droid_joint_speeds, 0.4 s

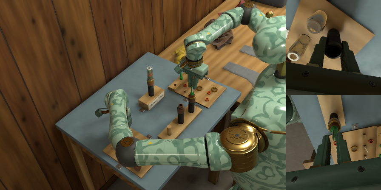R joints 105 29 -97 111 -116 103 -40, 416 -88 172, 1 0 -100, 100 -1 1, 12. L joints 86 36 -91 79 112 -97 91, 552 232 54, 0 0 -100, 32 -95 0, 27. Torso joints 350. Base. Camera -116 784 1097, 50 -52 -69, -77 -63 -8

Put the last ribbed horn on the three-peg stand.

[0.08, 0.18, 0.00, 0.09, 0.05, 0.04, -0.12, 0.75, 0.17, 0.04, -0.03, 0.33, 0.16, -0.16, 0.23, 1.00, 0.000, 0.000, 0.000, 0.000]
